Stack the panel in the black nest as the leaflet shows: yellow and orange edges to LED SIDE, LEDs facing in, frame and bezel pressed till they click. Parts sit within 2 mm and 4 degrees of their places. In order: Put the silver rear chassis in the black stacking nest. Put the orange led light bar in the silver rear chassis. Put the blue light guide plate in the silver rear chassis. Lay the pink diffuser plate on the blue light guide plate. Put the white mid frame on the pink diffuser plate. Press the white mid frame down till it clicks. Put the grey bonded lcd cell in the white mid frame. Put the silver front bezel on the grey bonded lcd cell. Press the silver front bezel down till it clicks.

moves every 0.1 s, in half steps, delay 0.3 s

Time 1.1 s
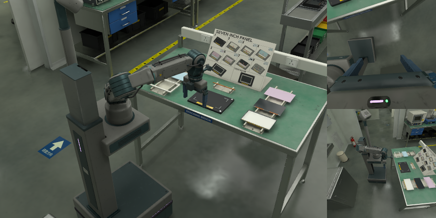C537 R527747592501600501569500428110e447697553

hold
B500500498
B500500492
B500500483
B499500473
B499500464
R498500498 B499500457
B499500450
B498500444
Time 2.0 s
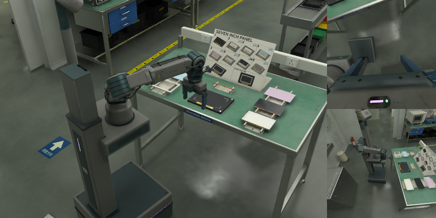C537 R525747586501600501565500424110e442697551

B498500437
B498500432
B499500427
R500500498 B498500423
B498500419
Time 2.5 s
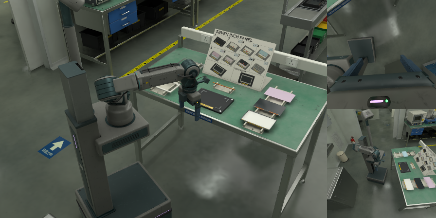C537 R516747564501600501548500412110e427697546

B498500416
B498500414
B498500414
B498500414
B498500415
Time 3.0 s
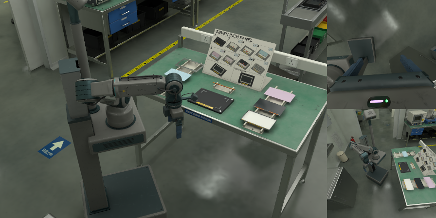C537 R496747537501600500521500402110e405697546

B498500417
B498500421
B498500424
B498500429
B498500434
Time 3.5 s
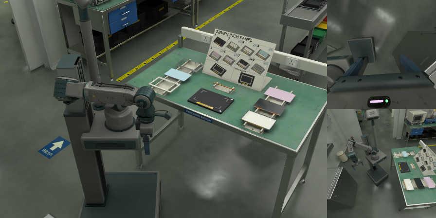C537 R467747516501600500490500400110e384697551

B498500440
B499500447
B499500454
R502500500 B499500462
B499500470
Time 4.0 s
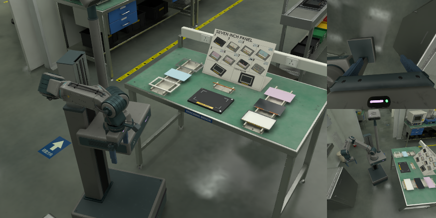C537 R440747506501600500466500406110e369697560

B499500479
R502500500 B499500487
B501500495
R502500500 B508500499
B520500500
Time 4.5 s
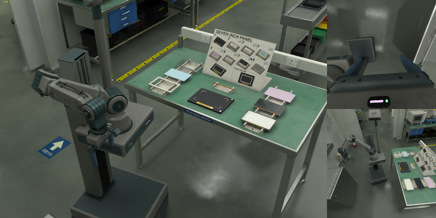C537 R427747503501600500456500410110e363697565

B533500499
B545500498
R502500500 B554500498
B560500497
B564500496
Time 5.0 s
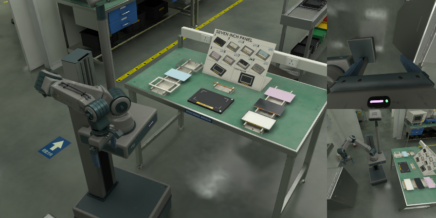C537 R435747499501600499455500411110e374697560

B565500495
B562500495
B557500496
B549500497
B539500497
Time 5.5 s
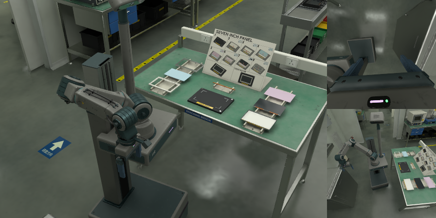C537 R463747484501600499454500411110e403697545

B526500498
B513500499
B503500503
B500500509
B501500517
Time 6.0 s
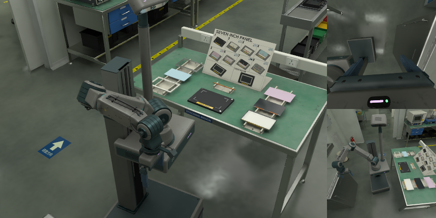C537 R480748474501600500453500412110e419697537

B503500526
R502500500 B505500533
R502500500 B506500540
B507500546
B507500553
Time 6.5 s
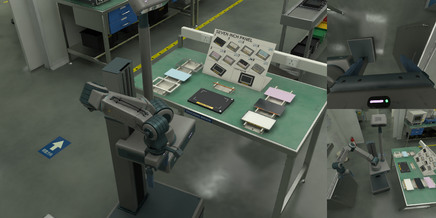C537 R487747474501600500458500409110e423697534

B508500559
B508500564
R502500500 B509500569
B510501574
B511501579
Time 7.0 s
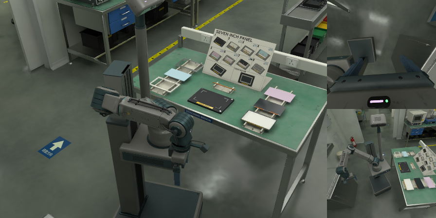C537 R511747478501600500475500403110e438697524

B511501582
B511501584
B512501586
B512501587
R502500502 B512501587
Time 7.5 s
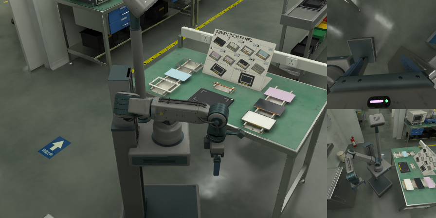C537 R545747492501600500503500400110e462697516

B512501586
B512501585
B511501584
B511501581
B510501577
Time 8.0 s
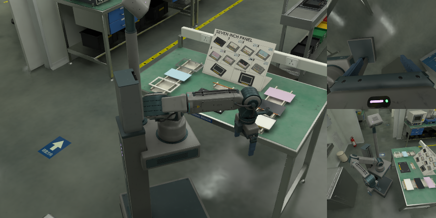C537 R576747519501600500534500406110e491696515

B510501573
B509501569
B509501563
R500498498 B508501557
B507501551
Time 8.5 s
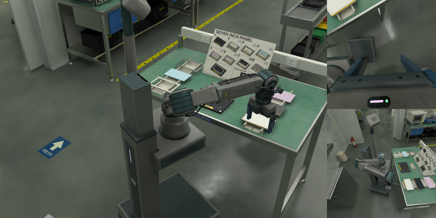C537 R596747550501600501559500419110e515696522

B506501544
R498500500 B505500537
B504500530
B503500523
R500500498 B502500515
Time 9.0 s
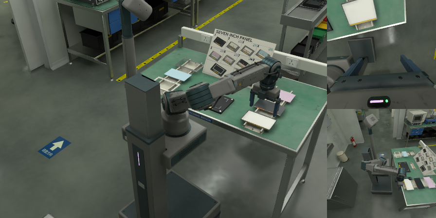C537 R604747574501600501574500432110e529696530

B501500507
hold
hold
hold
R500498500
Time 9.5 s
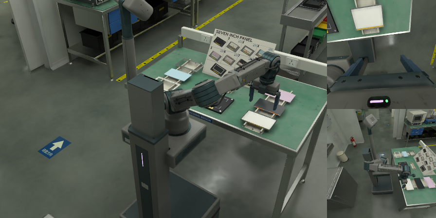C537 R606747582501600501578500437110e532697533

R498492500500502498500
R496484500500506496500
R494472499501510492500
R494462499501512490500e465470513
R490454501499514488500e456462520
R487446505499518486500e449458525
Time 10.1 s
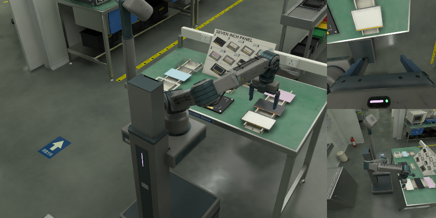C537 R605744581504600501575498434110e529695533

R485440507500520484500e445456531
R485436511500522482500e440452538
R484436518500524482500e437448548
R483438526500526482500e438446558
R486442537500526482500e441446570
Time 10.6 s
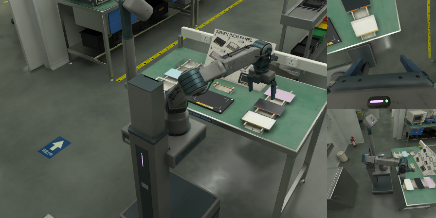C537 R602729583518598500562489422110e515683540

R490450543500526484500e448448581
R493462550498528484500e455450590
R500474556497528486500e466454597
R508490561499526490500e480458602
R516506562501528492500e493464606
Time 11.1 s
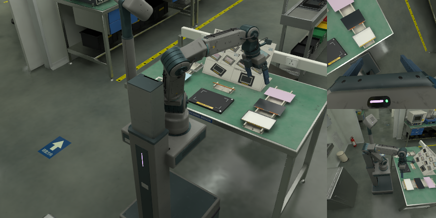C537 R598715593532594493538480410110e500669560

R522524561501528494500e507470607
R528542557502528498500e524476605
R535562552504528500500e540484601
R540578544506530503500e553490592
R539590536508530505500e564498581
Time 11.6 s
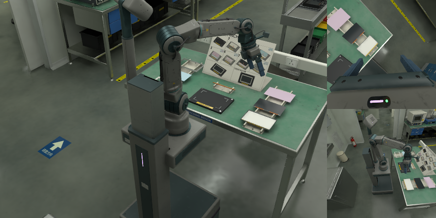C537 R602718609535592484513478403110e500660588

R537600530509530507500
R534608520511530509500
R531610513513530509500e582516542
R525610507513532509500e584520525
R520610500513532511500e583524514
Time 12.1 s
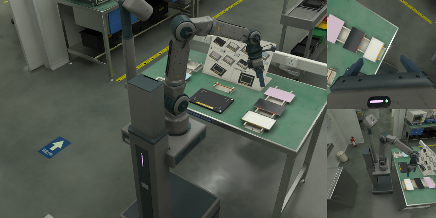C537 R612743619524595482486485402110e517660609

R514606499515530512500e580526508
R508598499515528510500e572526499
R502588496513528509500e563526490
R500580496513526507500e558526488
R500568496511522507500e550524485
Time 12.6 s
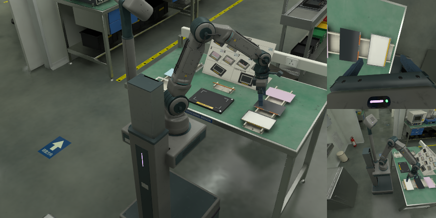C537 R617772620510599489460494409110e539667614

R498556496509520507500e542520484
R496546498510516505500e534518485
R496534500508512505500e523512488
R498522500504508502500e515508491
R500512500502504500500
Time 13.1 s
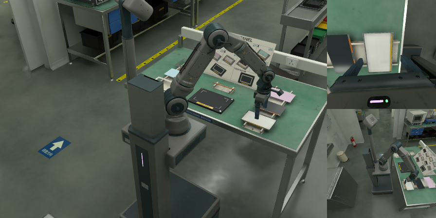C537 R617789619501600498443499418110e552673610

hold
hold
R500498500
hold
hold
R493506507
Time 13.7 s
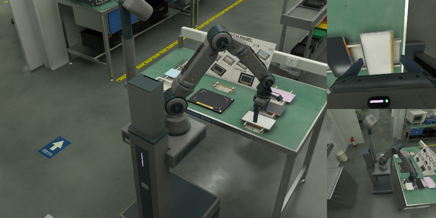C537 R617792619500600500440500420110e554674609

R488512515500498500500
R488512515
R493508511500498502500
hold
R498500502
R498500500
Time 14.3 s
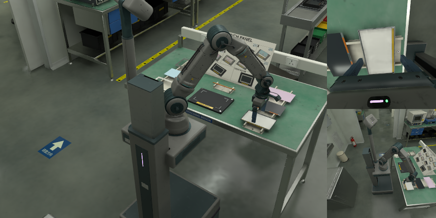C537 R615794621500600500440500420110e554674610

hold
hold
R500508500
R500514500
R500516500
R500514500
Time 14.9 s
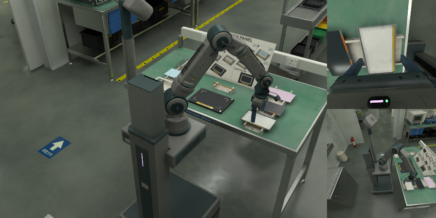C537 R615795622500600500441500420110e554674610

R500510500
hold
hold
R500500500
hold
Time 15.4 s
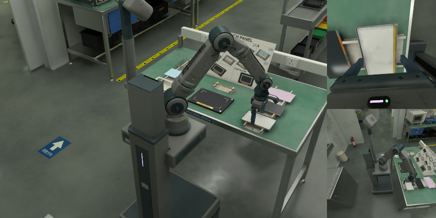C537 R615798622499600500441500420110e556676611

hold
R500500500500500498493
hold
hold
hold
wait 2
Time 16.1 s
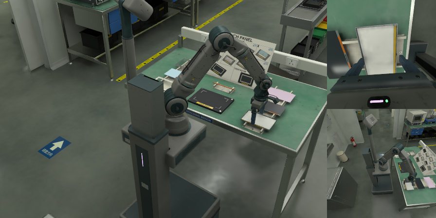C537 R615798622500600500441500420103e556676611

R504500502500500500507
R508500505500502500500
R508500505
R506502503
R502506500
R500510500
R498510500
R500508500
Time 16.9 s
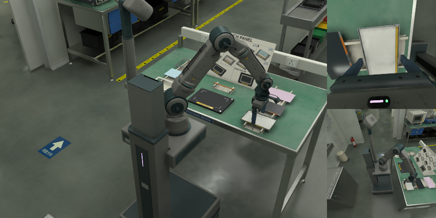C537 R616799622500600500440500420110e557676611

R500506500
hold
hold
hold
R500500500500500500493
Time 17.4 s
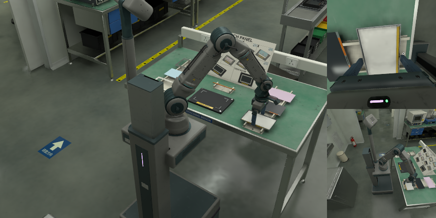C537 R616801622500600500440500420110e558677612

hold
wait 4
R493490507500500500496
R484482517
R471474529
R458472542
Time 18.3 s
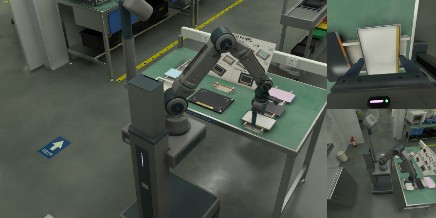C537 R616801622500600500440500420105e558677612

R444474557
R433478568
R428482573
R428486573
R428492573
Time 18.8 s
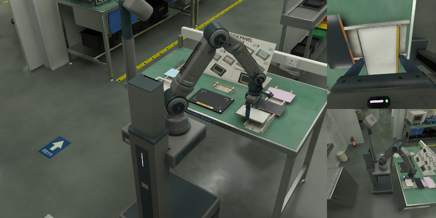C537 R605794633501600500440500420105e547671616

R428496573
R428498573
R426500573
R426504573
R428508573
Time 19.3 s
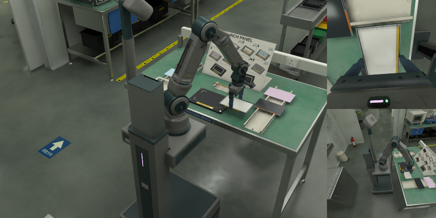C537 R585792652500600500440500420105e535667623

R431514569e489504527
R435518564
R449522551
R464522539
R480518522
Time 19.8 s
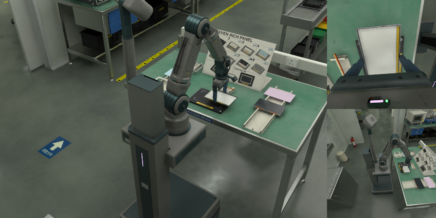C537 R565794670500600500440500420105e530667630

R489510511
R496504504
hold
R500500500
R500500500
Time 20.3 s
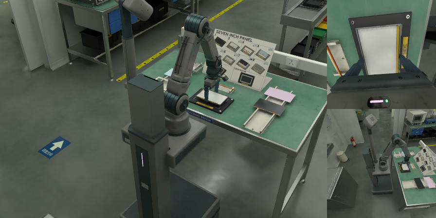C537 R558799678500600500440500420105e530669635

hold
R496504498
R494506495
R494510497
R494510497
R496512498
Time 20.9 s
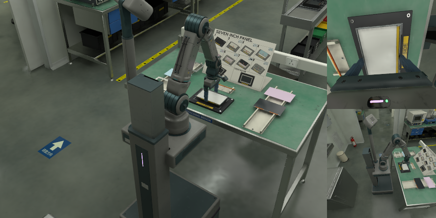C537 R557800678500600500440500420105e530669635

R498510498
R500508500
R500506500
hold
R500500500
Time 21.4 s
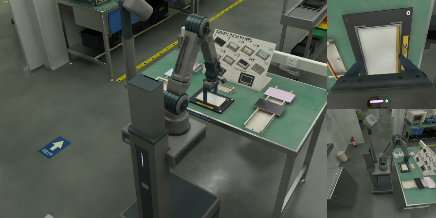C537 R556802677500600500440500420105e531670637

hold
hold
R500498500500500500510
R500494500
R500484500
R500472500
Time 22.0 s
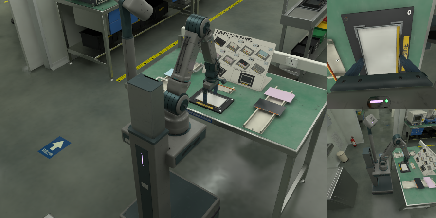C537 R556803677500600500440500420105e532670637

R500464500
R500464500
R500472500
R500482500
hold
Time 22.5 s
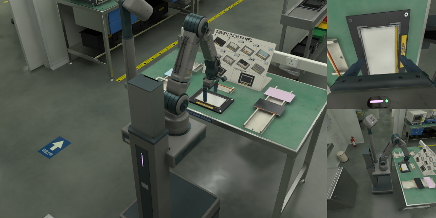C537 R556797677500600500440500420110e528667633

hold
hold
R509500511500500500460
R520502522500500500460
R532504539500500500460
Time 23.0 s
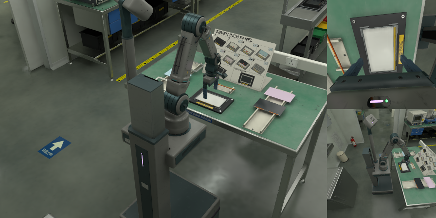C537 R556794677500600500440500420110e527666631

R543502553500500500460
R553500568500500500460
R560500578
R562504581e544540547
R559506574e544542545
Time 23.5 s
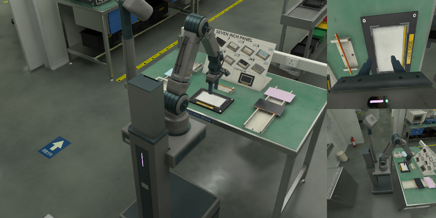C537 R564794687500600500440500420030e533671639

R548512559500500498500e534538538
R536514544
R521514528
R511510513
R504506504
